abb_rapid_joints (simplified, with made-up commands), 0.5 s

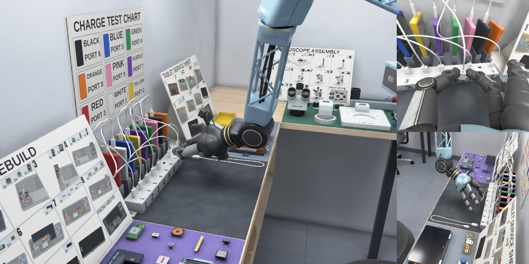R joints -28 65 -21 119 37 -53 102, 775 -45 92, 80 -43 -43, -43 -90 10, 9, tips 0 -17 175, 30 105 172, 0 15 177, -30 105 172. Torso joints 597. Base. Camera 640 1054 574, 7 -93 -36, -100 -8 1
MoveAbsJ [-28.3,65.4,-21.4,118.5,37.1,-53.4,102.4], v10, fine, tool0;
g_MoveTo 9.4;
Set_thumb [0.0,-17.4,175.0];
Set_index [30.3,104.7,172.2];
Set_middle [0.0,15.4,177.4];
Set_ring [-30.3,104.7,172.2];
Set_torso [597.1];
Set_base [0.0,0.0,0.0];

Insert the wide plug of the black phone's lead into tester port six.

MoveAbsJ [-23.9,67.7,-22.0,119.6,20.2,-65.5,111.4], v40, fine, tool0;
g_MoveTo 0.0;
Set_thumb [0.0,1.4,166.8];
Set_index [30.3,105.2,171.9];
Set_middle [0.0,-14.2,162.3];
Set_ring [-30.3,105.2,171.9];
Set_torso [596.3];
